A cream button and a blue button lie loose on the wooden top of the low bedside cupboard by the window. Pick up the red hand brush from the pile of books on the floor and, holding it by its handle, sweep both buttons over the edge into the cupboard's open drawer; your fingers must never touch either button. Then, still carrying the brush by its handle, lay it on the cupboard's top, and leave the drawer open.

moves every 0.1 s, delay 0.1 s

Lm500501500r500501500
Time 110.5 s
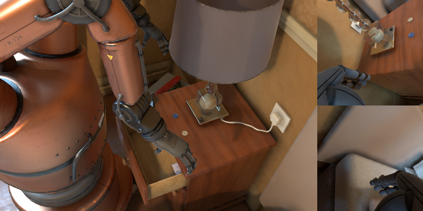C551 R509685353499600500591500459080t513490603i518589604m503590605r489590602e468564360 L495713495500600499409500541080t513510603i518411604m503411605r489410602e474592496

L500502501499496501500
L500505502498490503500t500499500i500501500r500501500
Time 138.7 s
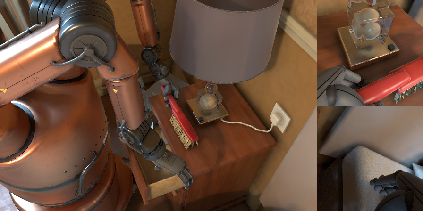C551 R508707353499600500591500459080t513490603i518589604m503590605r489590602e468587360 L511739443487564424416452474004t513473603i518452605m505461603r490458602e473630497

Lt500523501i500481501m500476502r500476501
Lt500516501r500484500
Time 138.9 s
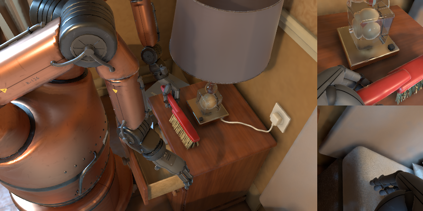C551 R508707353499600500591500459080t513490603i518589604m503590605r489590602e468587360 L511740443487564424416452474029t513484604i518439605m505445605r489442603e473630498

Lt500505500m499487500r500490499
Lm499493500r500495499
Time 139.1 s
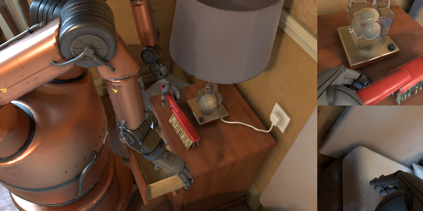C551 R508707353499600500591500459080t513490603i518589604m503590605r489590602e468587360 L511740443487563424416452474044t513491604i518433606m505437605r489436603e473630498

hold
Lt500499500
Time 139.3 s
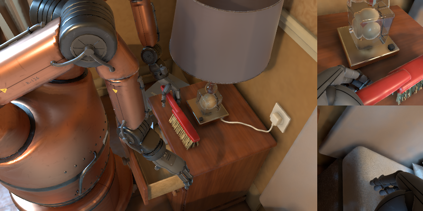C551 R508707353499600500591500459080t513490603i518589604m503590605r489590602e468587360 L511740443487563424416452474044t513490604i518433606m504433605r489432602e473630498

L500499500t500501500i500498500m499498500r500498500
L502494501
L505488502t500503500i500496500m500496500r500496500
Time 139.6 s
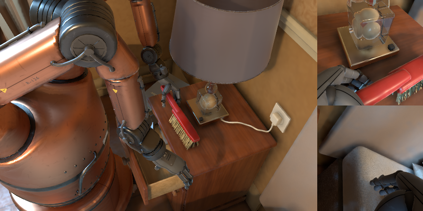C551 R508707353499600500591500459080t513490603i518589604m503590605r489590602e468587360 L511739443487563424416452474045t513490604i518432606m503432605r489431602e473630498

L506481505501500500500t500503500
L505476508t500504500i500496500m500496500r500496500
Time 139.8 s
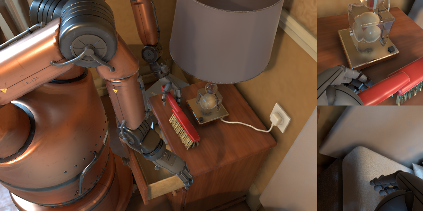C551 R508707353499600500591500459080t513490603i518589604m503590605r489590602e468587360 L512736444487564424416452474049t513491604i518430606m503430605r489429602e473626498

L498471514t500504500i500496500m500496500r500496500
L488468519t500505500i500496500m500496500r500496500e479468508
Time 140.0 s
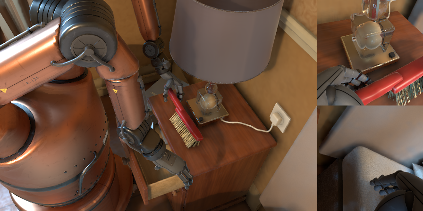C551 R509707353499600500591501459080t513490603i518589604m503590605r489590602e468587360 L513731446487564424416452473053t513493604i518427606m503428605r489427602e468622500

L481466522t500505500i500496500m500496500r500496500
L479466521t500505500i500496500m500496500r500496500
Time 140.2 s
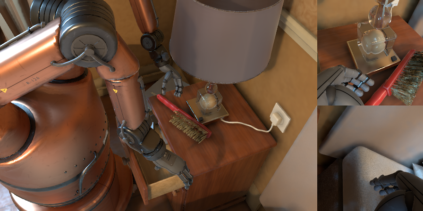C551 R508707353499600500591500459080t513490603i518589604m503590605r489590602e468586360 L510724451488564425416453473059t513496604i518425606m503425605r489425602e466612500

L481471519m500497500
L485478515499500500500
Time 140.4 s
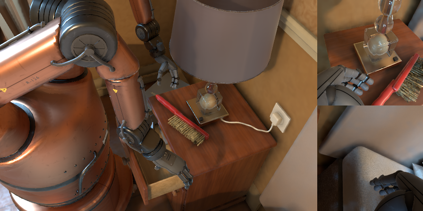C551 R509707353499600500591501459080t513490603i518589604m503590605r489590602e468587360 L505717455488564425416452473064t513499604i518422606m503423605r489422602e465603498

L492488509
hold
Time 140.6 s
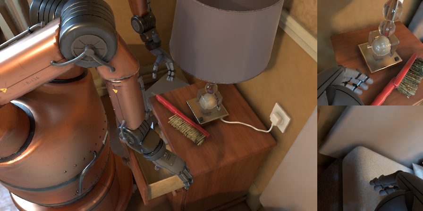C551 R508707353499600500591500459080t513490603i518589604m503590605r489590602e468587360 L503713458488564424416452473066t513500604i518422606m503422605r489421602e465600497

hold
L500500500
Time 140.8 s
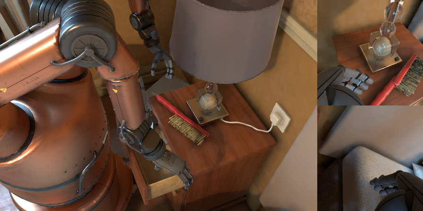C551 R508707353499600500591500459080t513490603i518589604m503590605r489590602e468587360 L503712459488564424416452473066t513500604i518422606m503422605r489421602e465600497

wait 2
L500500501
hold
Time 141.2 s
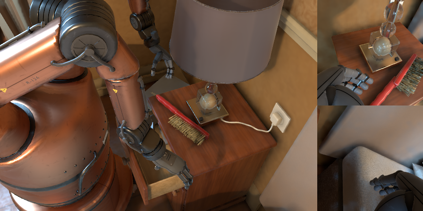C551 R508707353499600500591500459080t513490603i518589604m503590605r489590602e468586360 L503712459488564424416452473066t513500604i518422606m503422605r489421602e465600497

L500500501
hold
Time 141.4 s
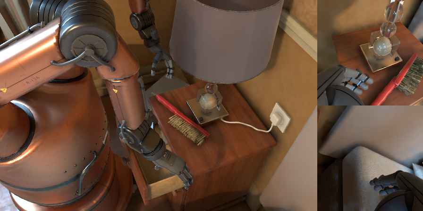C551 R508707353499600500591500459080t513490603i518589604m503590605r489590602e468586360 L503713459488564424416452473066t513500604i518422606m503422605r489421602e465600497

hold
hold
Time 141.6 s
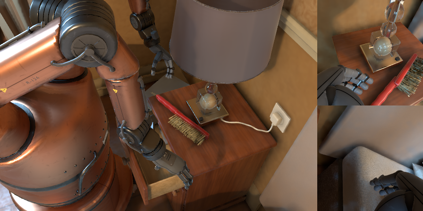C551 R508707353499600500591500459080t513490603i518589604m503590605r489590602e468586360 L503713459488564424416452473066t513500604i518422606m503422605r489421602e465600497

hold
hold
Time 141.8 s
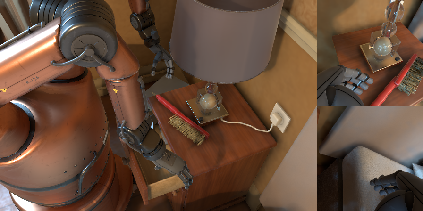C551 R508707353499600500591500459080t513490603i518589604m503590605r489590602e468586360 L503713459488564424416452473066t513500604i518422606m503422605r489421602e465600497

hold
hold
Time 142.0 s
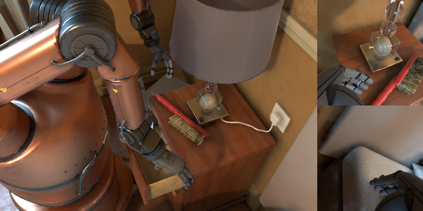C551 R508707353499600500591500459080t513490603i518589604m503590605r489590602e468587360 L503713459488564424416452473066t513500604i518422606m503422605r489421602e465600497

hold
hold
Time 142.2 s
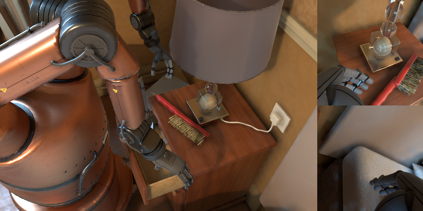C551 R508707353499600500591500459080t513490603i518589604m503590605r489590602e468587360 L503713459488564424416452473066t513500604i518422606m503422605r489421602e465600497

done
